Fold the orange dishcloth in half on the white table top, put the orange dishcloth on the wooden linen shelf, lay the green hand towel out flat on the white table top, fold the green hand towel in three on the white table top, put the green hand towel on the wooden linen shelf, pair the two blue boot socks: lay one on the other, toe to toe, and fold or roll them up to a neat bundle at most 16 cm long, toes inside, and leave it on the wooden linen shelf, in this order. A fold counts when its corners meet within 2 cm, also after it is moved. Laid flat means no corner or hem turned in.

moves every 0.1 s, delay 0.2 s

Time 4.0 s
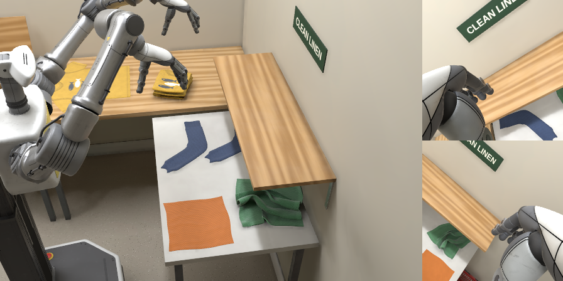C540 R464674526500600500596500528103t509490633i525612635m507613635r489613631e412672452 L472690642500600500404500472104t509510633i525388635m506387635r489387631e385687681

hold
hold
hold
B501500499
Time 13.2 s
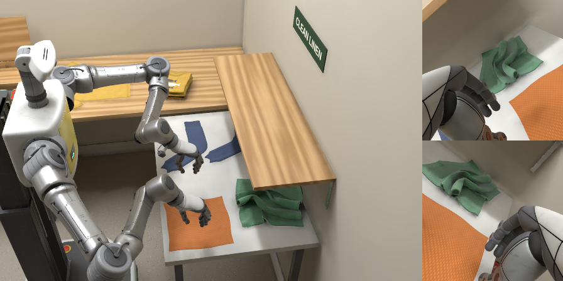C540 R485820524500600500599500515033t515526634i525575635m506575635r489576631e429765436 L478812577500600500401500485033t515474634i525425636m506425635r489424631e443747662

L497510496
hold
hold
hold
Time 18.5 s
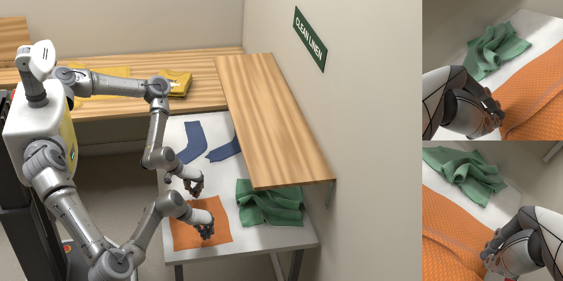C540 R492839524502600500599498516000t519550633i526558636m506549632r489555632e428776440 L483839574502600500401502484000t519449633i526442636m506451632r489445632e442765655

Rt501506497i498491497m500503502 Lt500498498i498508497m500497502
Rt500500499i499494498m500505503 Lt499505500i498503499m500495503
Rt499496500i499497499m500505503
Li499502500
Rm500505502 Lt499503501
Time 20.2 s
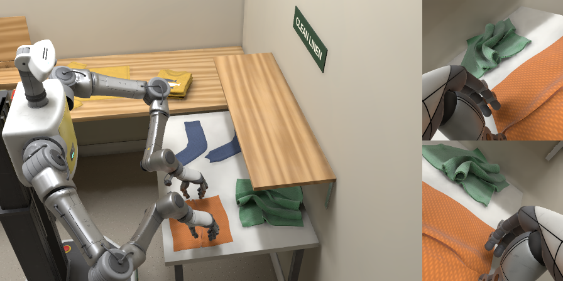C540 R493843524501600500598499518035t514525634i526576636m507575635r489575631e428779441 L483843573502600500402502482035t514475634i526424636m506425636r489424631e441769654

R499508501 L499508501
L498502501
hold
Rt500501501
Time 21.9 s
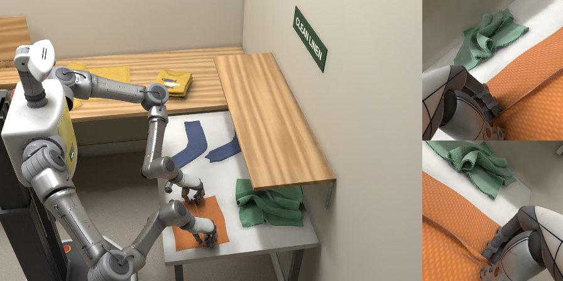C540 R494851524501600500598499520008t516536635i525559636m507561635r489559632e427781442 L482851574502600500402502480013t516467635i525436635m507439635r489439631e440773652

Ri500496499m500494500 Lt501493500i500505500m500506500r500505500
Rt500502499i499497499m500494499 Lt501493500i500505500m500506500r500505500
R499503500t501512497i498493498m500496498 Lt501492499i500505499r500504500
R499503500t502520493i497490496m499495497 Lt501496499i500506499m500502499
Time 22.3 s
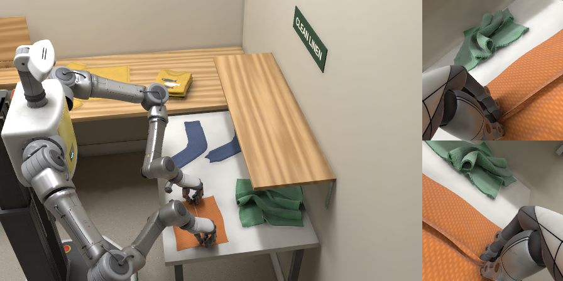C540 R494851524501600501598499520000t516539635i526554636m507556636r489552632e427781442 L483851574502600500402502480002t516462635i525442636m507445636r489445632e440773652

Rt503526491i496487495m499494496 Lt502489497i499504499m499504498
Rt503525491m499493496 Lt502481494i498507497m499506497
Rt503525491 Lt503474491i497511495m499509496
Rt503525491 Lt503473490
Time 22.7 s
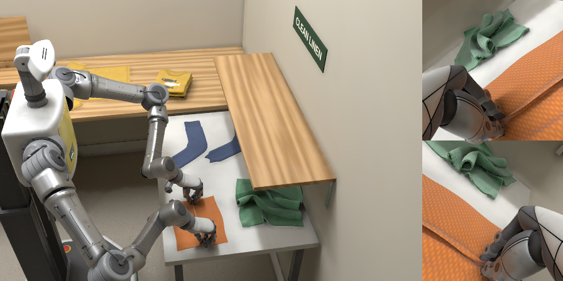C540 R494851524501600501598498520000t517539635i526552635m506555636r489552632e427781442 L483850574502600500402502480000t516462636i526446636m507446636r489448632e440773652

R499500500t503525491 L499500501t503473490
R498490500500500499500t503525491 L500489501t503472490i497510496
R498477501500501498500t503525491 L501477501500501499500t503472490
R497469501500502498500t503525491 L501469501500502498500t503472490e505481505
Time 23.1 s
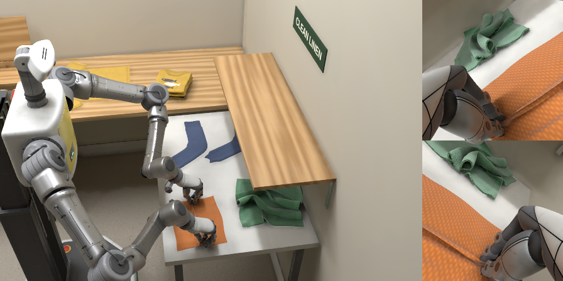C540 R494851524501600501598499520000t517540635i526552635m506554635r489552632e427781442 L483850574502600500402502480000t516461636i525448635m507447637r489449632e440773652

R496471501500502499500t503525491 L500472501t503473490e505481504
R498482501t503525491 L500483501500501500500t503473490
Rt503525491 L500494501t503473490
Rt503525491 Lt503473490
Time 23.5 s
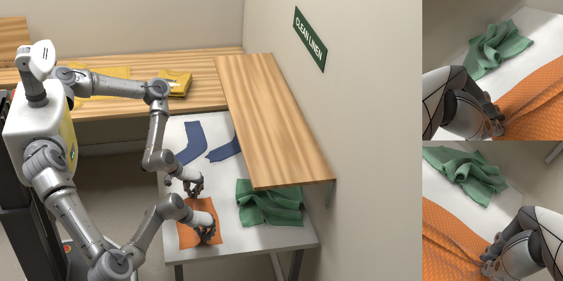C540 R494840524504600501598496518000t517540635i526552635m506554635r489552632e427777440 L483840574503600500402503481000t516461636i525447635m507446637r489449632e441767654

Rt503525491 Lt503473490
Rt503525491 Lt503473490
Rt503525491 Lt503473490
R503491501t503525491 L504492501500501499500t503473490
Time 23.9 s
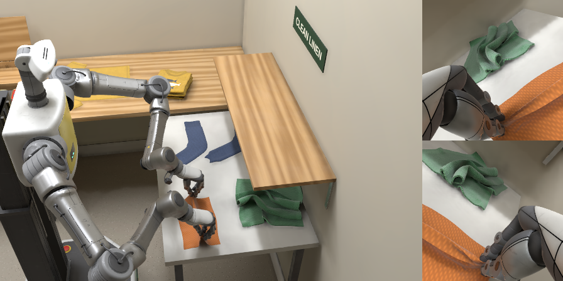C540 R494839524503600501598497518000t517540636i526552635m506554635r489552632e428776440 L484839574503600500402503482000t516461636i525447635m507446637r489449632e442766654

R510481502500501499500t503525491 L512481503500501498500t503473490
R518471503500502498500t503525491 L521470505501501498500t503473490
R523465504500502497500t503525491 L527465505501502498500t503473490e506474503
R529468505500501497500t503525490 L532469505500502497500t503473490e506476500
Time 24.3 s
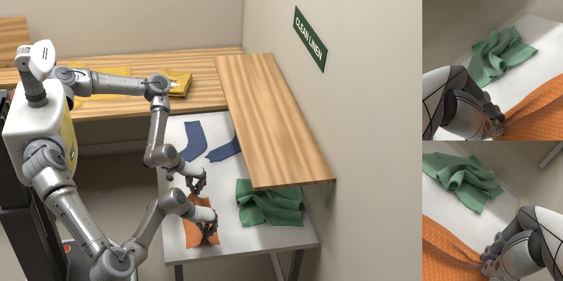C540 R497834524504600501598496517000t517540636i526552635m506554635r489552632e429775440 L487834575505600501402505483000t516461636i525447635m507446637r489449632e442763655

R533478505500501497500t503525490 L535479506500501497500t503473490e504484499
R535487506t503525490e518494515 L536488507500500497500t503473490e503491496
R534494506501500497500t503525491e516498516 L534493506500500497500t503473490
R518503504501500496500t503525491 L517503504500500497500t503473490
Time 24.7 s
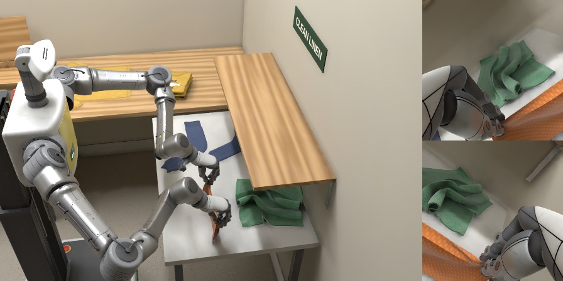C540 R510823526508600501599492515000t517540635i526552635m506554635r489552632e436769443 L502823577508600501401508485000t516461636i525447635m507446637r489449632e444754656

R494513500501500495500t503525491 L494514500500500496500t503473490
R473517496500500495500t503525491 L474517497501500495500t503473490
R462514495500500495500t503525490 L462514495501500494500t503473490
R458512495501500495500t503525490 L457513495501500494500t503473490e495518501
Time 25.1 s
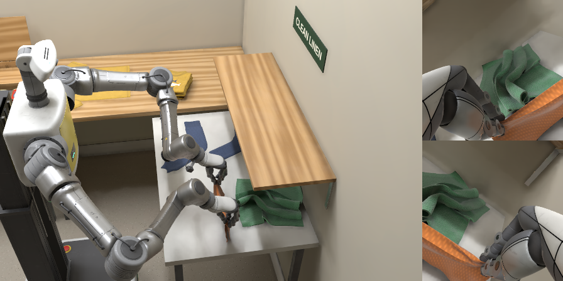C540 R515826527513599502598487515000t517540636i526552635m506554635r489552632e438771446 L507826578512599502402513485000t516461636i525447635m507446637r489449632e444755654

R457512495501500495500t503525490 L456513495501500495500t503473490e496516499
R457514494501500494500t503525491 L457514494501500495500t503473490e495520496
R458517494501500494500t503525491 L458516494501500494500t503473490e494524494
R459519495501500494500t503525491 L460519495501500494500t503473490e494525492
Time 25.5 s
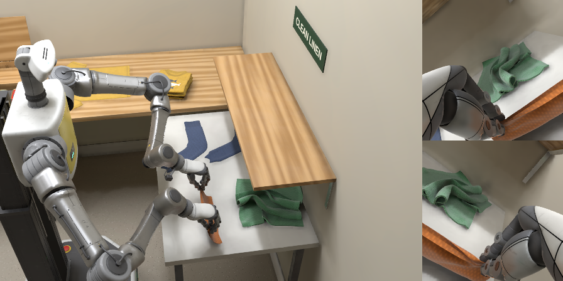C540 R498831524521598503597479515000t517540635i526552635m506554635r489552632e427778440 L489831575521598503403521485000t516461636i525447635m507446637r489449632e442763655

R461520495500500494500t503525491 L461521495501500494500t503473490e493526490
R465520496500500494500t503525490 L466520496501500495500t503473490e492526489
R470521497501500495500t503525490 L471520496501500495500t503473490e492524489
R474521497501499496500t503525490 L475520497501500495500t503473490e492523489
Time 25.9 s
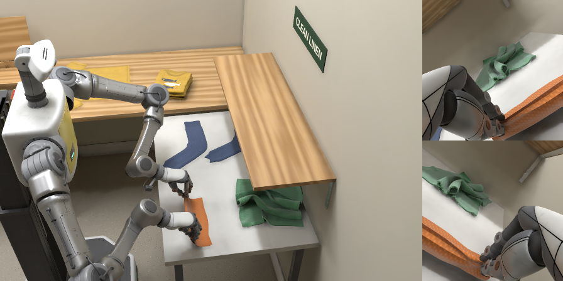C540 R482839522530595504594470514000t517540636i526552635m506554635r489552632e413786434 L473839572530595504406531486000t516461636i525447635m507446637r489449632e439773652

R477520497501499495500t503525491 L477519497501500495500t503473490e492521489
R484514498t503525491 L484513499t503473490e494514493
R493506500t503525491 L492505500t503473490e498505497
Rt503525490 Lt503473490
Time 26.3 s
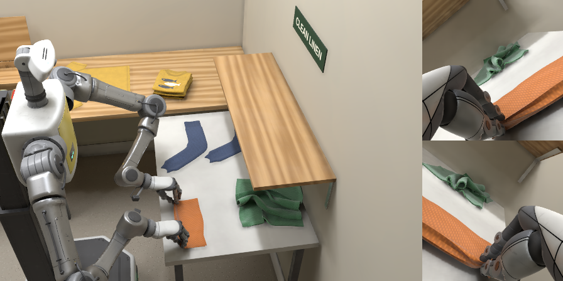C540 R471848520537593506592463514000t517540636i526552635m506554635r489552632e401792433 L463847571537593506408537486000t516461636i525447635m507446637r489449632e436783647

Rt503525490 L500500501t503473490
Rt503525490 Lt503473490
Rt503525491 Lt503473490
Rt502520493i497492497m500497498r500503500 Lt503478492i498506497m499505496r500497500
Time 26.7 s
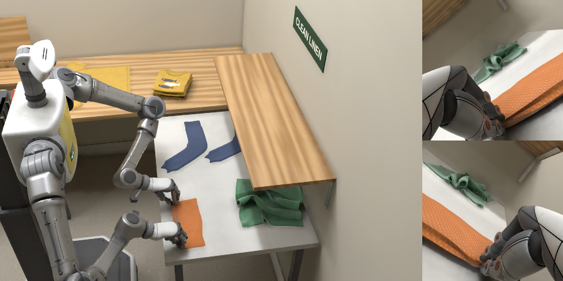C540 R471849520537593506592463514000t517540635i526552635m506554635r489552632e400793433 L462848571537593506408537486000t516461636i525447635m507446637r489449632e435785647

R499498500t500505497i500508502m500508500r500513501 L499498501t500493496i500494500m499493498r499488501
R499497500t498491498i500517501m500518500r500517500 Lt499508498i500488499m499487498r500482501
Rt498487499i500520501m500518500r500520501 L499498501t498514499i500481500m500483499r500481500
R498498501t498485500i499519499m500513500r500512499 L499498500t497517500i500483500m500484500
R498498501t499492500i500509498 L499498500t499508500i500490500m500491500
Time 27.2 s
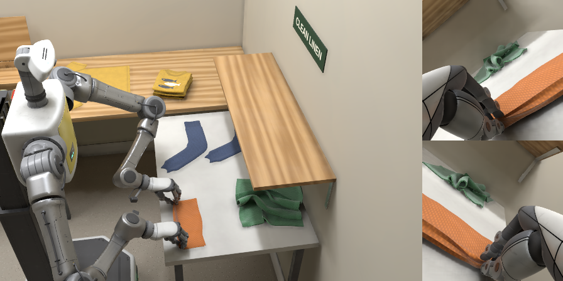C540 R471848520537593506592463514002t517541634i525558637m507561635r489562632e400792432 L462848571537593506408537486001t517458634i525441635m506440635r488438632e435785647

R499497501t500498500i500502499 L498498501i500498500m500497500
L498497501
R499498501
R498497500 L499498500
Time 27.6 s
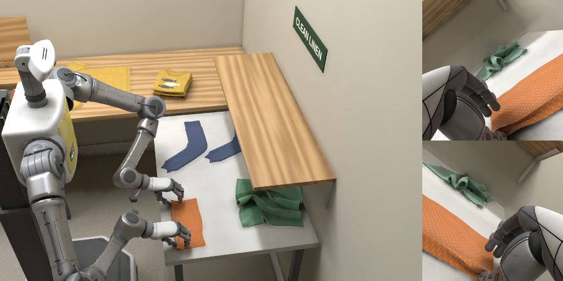C540 R471847520537593506592463514030t515527634i525574635m507574635r489574631e400792432 L462847571537593506408537486032t515473634i525426635m506426635r489426632e435785647

R497490500499501502500 L498490500499500502500
R496480500499501505500e512486496 L496479500499500505500
R501473501499500509500 L500473502499500509500
R508472502498500513500 L507473502498500513500e508477513
